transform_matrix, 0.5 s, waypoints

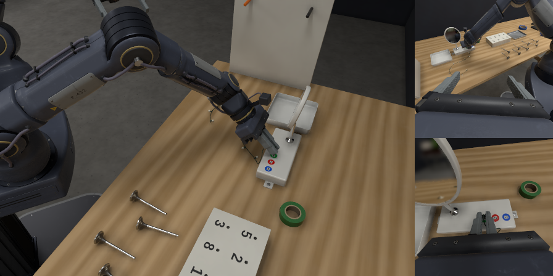R 684 -342 57, 47 -55 -69, -76 -65 0, 8. L 427 108 309, 17 -84 -52, -99 -16 -6, 110. Camera 238 -822 685, 32 65 -69, 90 -43 2
right matrix: 0.446 -0.759 0.474 0.684 -0.520 -0.651 -0.553 -0.342 0.728 0.000 -0.685 0.057; gripper: 0.008
left matrix: 0.029 -0.986 0.166 0.427 -0.526 -0.156 -0.836 0.108 0.850 -0.063 -0.523 0.309; gripper: 0.110

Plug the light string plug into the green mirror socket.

right matrix: 0.447 -0.759 0.474 0.684 -0.521 -0.651 -0.552 -0.342 0.727 0.000 -0.687 0.045; gripper: 0.000
left matrix: 0.028 -0.986 0.166 0.427 -0.526 -0.156 -0.836 0.108 0.850 -0.064 -0.523 0.309
